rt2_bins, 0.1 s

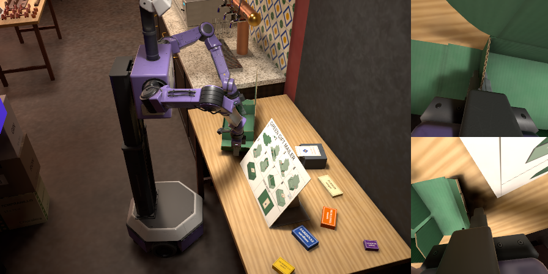R 447 -178 36, 1 7 -100, -14 -99 -7, 0. L 523 219 20, 45 -6 -89, -14 -99 0, 6. Base. Camera 301 -1591 1279, -1 78 -62, 100 -1 -3

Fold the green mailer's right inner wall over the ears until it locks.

0 129 137 132 131 128 128 254 128 128 128 128 128 128 255 128 128 128
